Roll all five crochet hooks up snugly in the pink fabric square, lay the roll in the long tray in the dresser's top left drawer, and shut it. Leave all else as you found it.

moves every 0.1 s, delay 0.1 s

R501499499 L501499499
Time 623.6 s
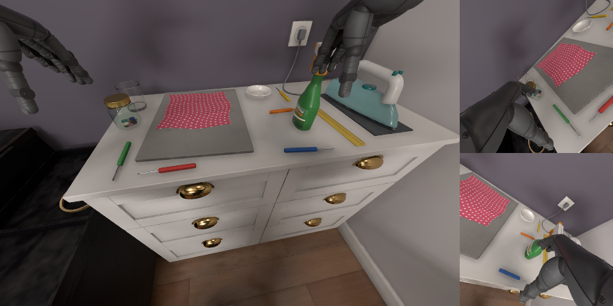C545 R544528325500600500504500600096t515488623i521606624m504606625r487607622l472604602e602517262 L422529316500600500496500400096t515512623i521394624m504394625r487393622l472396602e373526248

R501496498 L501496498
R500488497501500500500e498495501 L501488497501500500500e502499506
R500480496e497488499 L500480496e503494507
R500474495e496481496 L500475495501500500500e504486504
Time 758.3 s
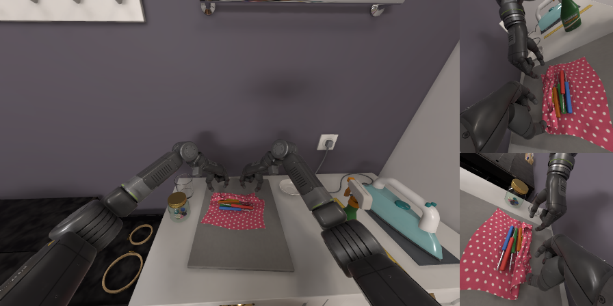C530 R518615372500600499407500537021t515522624i515573625m507544574r490540566l478539559e566592298 L485615372503600501407504464023t515480624i515428625m506457574r490460566l478461559e417583303

R498510507500485500500t500498500i500501500m500500501r500500501l500500501 L500510503500516501500t500501500i500499500m500500501r500500501
R499511506500486500500 L500510503500516501500i500499500
R499512504501489500500i500502501 L500511502500513501500
R500514501501494500500 L500513501500508501500
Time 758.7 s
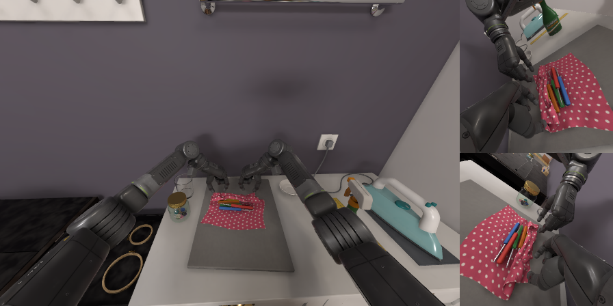C530 R517620375500600499402500519018t515524624i515571625m506543574r490540566l478539559e559585301 L484619374503600501402503483021t515479624i515429625m506456574r490460566l478461559e425582305

R500514499 L500515500
R500513499 L500514500500501500500t500499500
R500510499 L500512500
R500509498 L500510499
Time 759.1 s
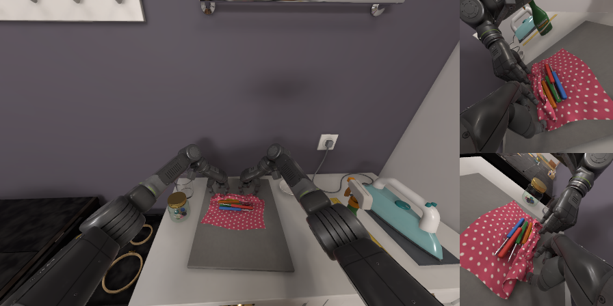C530 R517626376500600500401500511021t515522624i515572626m506543574r490540566l478539560e556584302 L484626375502600500400502493022t515479624i515428625m506456575r490460566l478461559e430583306

R500506498 L500506499
L500503499
hold
hold
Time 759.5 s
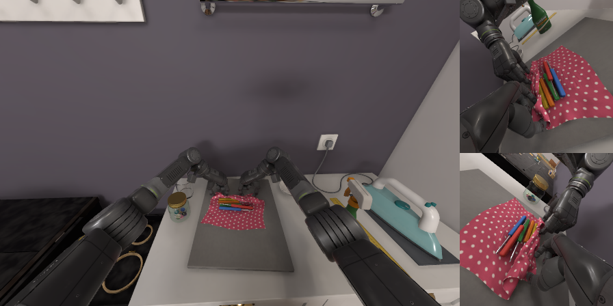C530 R517629376500600501401500511021t515521624i515572625m506543574r490540566l478539560e556585302 L485629375502600500400502493022t515478624i515427625m506456575r490460566l478461559e431584306

R501499499i499500500 Lt500496500i500504500
R501497498t500500501 L500501499
R500495498 L501501500t500495500i500505500
R500493499500499500500 Lt500496500i500505500
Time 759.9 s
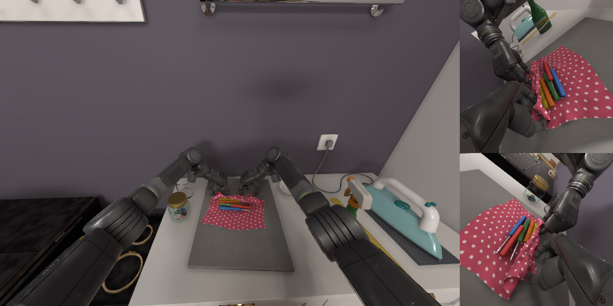C530 R517629376500600500401500511022t515521625i515572626m506543574r490540566l478539560e556585302 L485629376502600500400502493019t515476624i515429625m506457574r490460566l478461559e431584306

R500494497500497500500 Lt500496500i500505500
R500497495500495500500 L499502500t500496500i500505500
R500502495500496500500 Lt500496500i500506500
R500503497 L499502500t500496500i500506500
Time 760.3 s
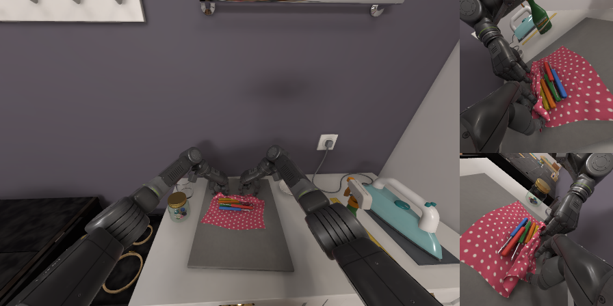C530 R517627375500600500400500506022t515521625i515572626m506543574r490540566l478539560e556584302 L486629376503600500400503494012t515472624i515433626m506457574r490460566l478461559e432583306

R499504499 Lt499496500i500507500
R500503499 L498503500t500496500i500502499
R500502499 L498503501t500496500
Rt500500499 Lt500495500
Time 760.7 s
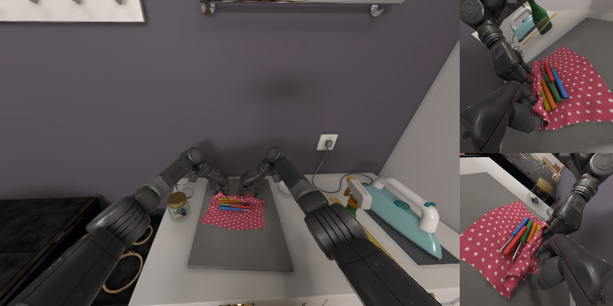C530 R517629375500600500400500506022t515521625i515572626m506543574r490540566l478539560e555584302 L486629376503600500400503494007t515467625i515435626m506457575r490460566l478461559e432583307

Ri501500500 L499503501t500495500
Lt500495500
L499502500t500495500i499500500
Rt499501500 Lt499495500
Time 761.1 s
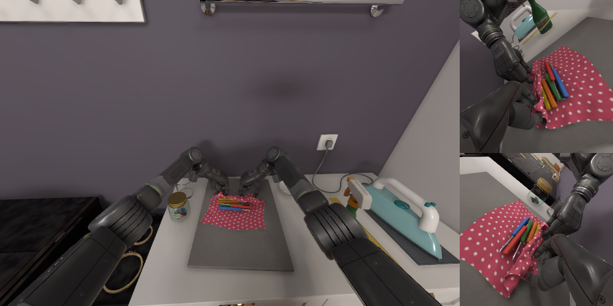C530 R517629376500600500400500506022t516521624i515572625m506543574r490540566l478539560e555584302 L486629377503600500400503494001t515462625i516435625m506457575r490460566l478461559e433583307

R500501498 Lt500494500
Lt500493499
hold
Lt500497498i500503499r500500499
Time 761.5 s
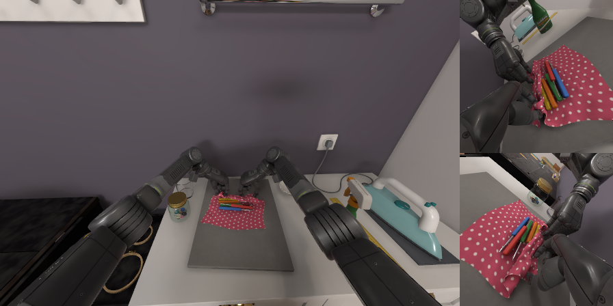C530 R517629375500600500400500506022t515521624i515572625m506543574r490540566l478539560e555584302 L486629377502600500400502494000t515457625i515435625m506457575r490460566l478461559e433582307

Lt501492497i501508498m500500498r500499498l501500499
Ri499500500 Lt501487494i502513496m500500497r500500497l501500497
L499502499t501487494i502514496m500500497r500500497
Rt499502500 Lm500500497r500500497l501500497
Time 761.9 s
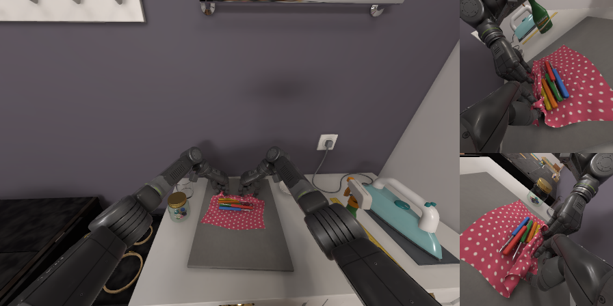C530 R517629375500600500400500506022t515521624i515572625m506543574r490540566l478539560e555584302 L486629377503600500400503494000t516453623i515438624m507456572r490460564l479461557e433583307

Lm500500497r500500497
Rt500503500i500496500 Lt501489496m500500497r500500497l500500498
R499501499t500505500i500495500 Lm500500497r500500497l500500498
R499502499i500494500 Lm500500497l500500498
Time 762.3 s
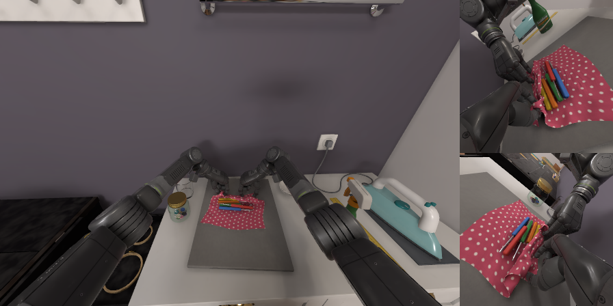C530 R517629375500600500400500506022t515521624i515572625m506543574r490540566l478539560e555584302 L486629377503600500400503493000t515454623i515438624m507456569r491460561l479461555e433583307

R499502499t500505500i500494500 Lm500500497r500499497l500499498
Rt500505500i500494500 Lm500500497
R500502499t500505500i501493500 Lm500500497r499499498l500499499
Rt500505500i501492500 Lm500499498r499499499l500499499
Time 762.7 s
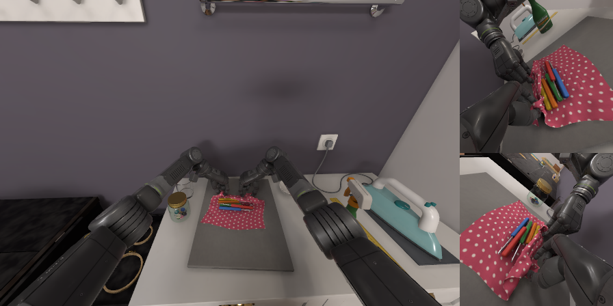C530 R516629376499600500400499505014t515526625i515567626m506543574r490540566l478539560e555583302 L486629377503600500400503493000t515453623i515438625m507456565r491459557l479460552e434583307

R501503499t500505500i501491499 Lm500499498
R501503499t500505500i500496499 Lr500498499l500499499
Rt500505500
R502503499t500505500
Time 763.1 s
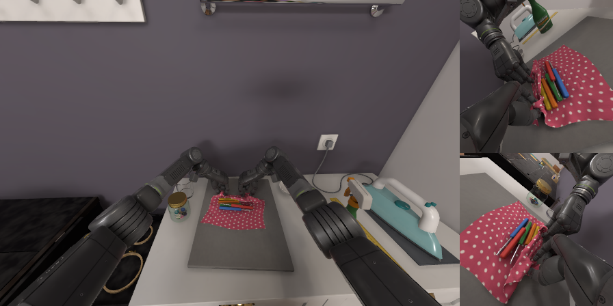C530 R516629376499600500400499505007t515532625i515564626m506544574r490540566l478539560e554583303 L486629377503600500400503493000t515453623i515438625m507455562r490458556l478459551e434583307

R501503499t500506499
R500503499t500506499
R499503499t500503499i501497499
R499503499t500507498i501491498m500500499r500500499l501500499
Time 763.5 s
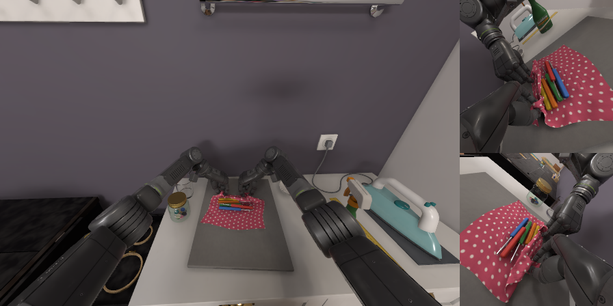C530 R515629376499600500400499505002t515536624i515563626m506544574r490540566l478539560e554582303 L486629377502600500400502493000t515453623i515438625m507455562r490457556l478458551e434583307

R500503499t501511496i502487496m500500497r500500497l501500497
Rt501513495i502485495
Rm500500497r500500497l501500497
Rm500500497r500500497l500500497
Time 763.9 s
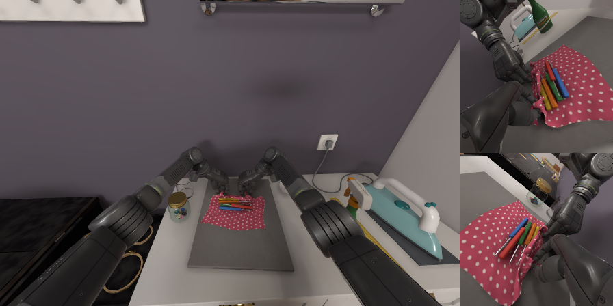C530 R515629376499600500400499505000t516542622i516557624m506544572r490540564l479539557e553582303 L486629377503600500400503494000t515453623i515438625m507455562r490457556l478458551e434583307

Rm500500497r500500497
Rm500500497r500500497l500500498
Rm500500497r500500497l500501498
R502500499m500500497l500501498 L499500499
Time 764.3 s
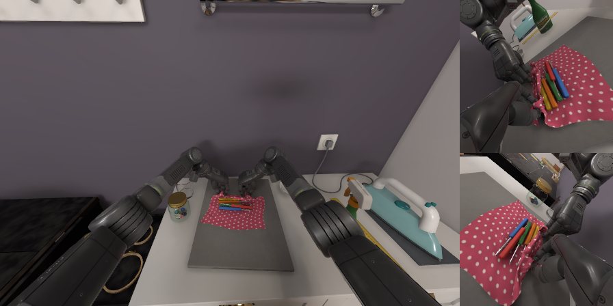C530 R515629376499600500400499505000t516542622i516557624m507544568r490540560l479539554e553582303 L486629377503600500400503494000t515453623i515438625m507455562r490457556l478458551e434583307

R503491499m500500497r500501498l500501498 L499492499
R503482498m500500497l500501498 L499484499
R502475496r500501498 L498478497
R502475494m500501498r499501499l500501499 L499477494
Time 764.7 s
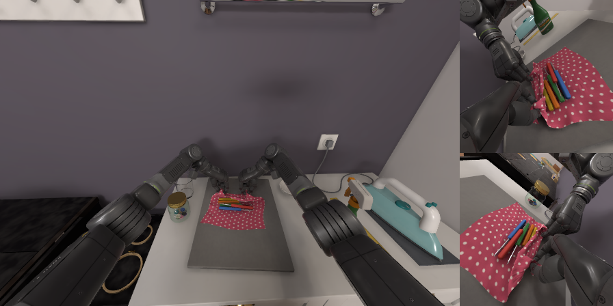C530 R515625375500600500400500506000t516542622i516556624m507544564r490541558l478541552e554581302 L486625376502600500400502493000t515453623i515438625m507455562r490457556l478458551e433581306

R502476492r499501499 L499478491e489493500
R502479490r500502499 L498482490e486494498
R502483488 L498487489e488499498
R502488488 L499492489e490502498
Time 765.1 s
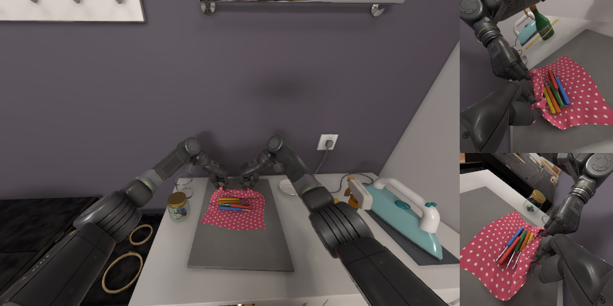C530 R516615373500600501400500506000t516542622i516557624m507545563r490542556l478542551e558583302 L485617373502600500400502493000t515453623i515438625m507455562r490457556l478458551e428579306

R502492488 L500495489
R502494489 L500496489
R501497492 L499497493
hold
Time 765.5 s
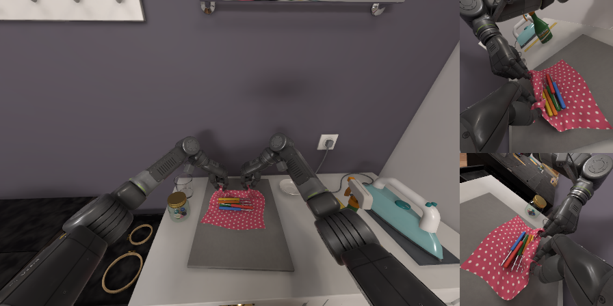C530 R516612368500600500400500506000t516542622i516557624m507545563r490543556l478542551e562587300 L485615369502600500400502493000t515453623i515437625m507455562r490457556l478458551e423580305

R501499499
hold
hold
R499501491 L501501491
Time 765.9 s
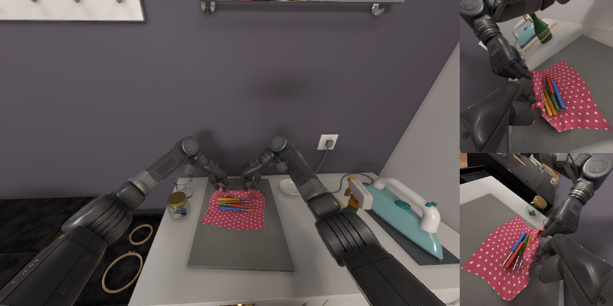C530 R516612368500600500400500506000t516542622i516557624m507545563r490543556l478542551e562587300 L485615369502600500400502493000t515453623i515437625m507455562r490457556l478458551e422580305

R497503482e513512493 L502503483
R498506478e519513492 L501505480
R498507479e519511492 L502506481
R499511480e518511492 L502509482
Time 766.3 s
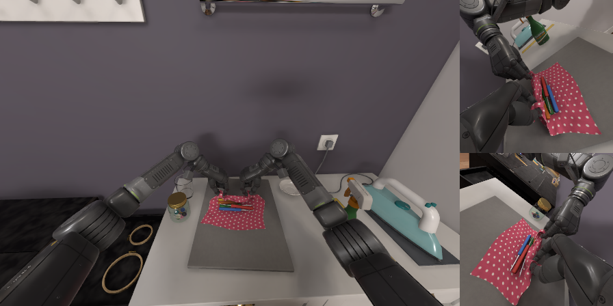C530 R516614361500600501400500506000t516542622i516556624m507545563r490543556l478542551e567592298 L486617363502600500400502493000t515453623i515438625m507455562r490457556l478458551e418583303

R499512481e514512491 L501509484
R499514482 L500510484
R499515484 L500511484
R500514487 L500511486
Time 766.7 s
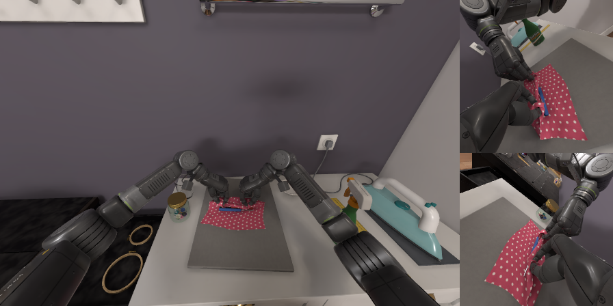C530 R515620354500600500400500506000t516542622i516556624m507545563r490543556l478542551e574598294 L486621357502600500400502493000t515453623i515438625m507455562r490457556l478458551e413587300

R500512490 L500511489
R500510492 L500510492
R501509494 L500509494
R501506496 L500506496
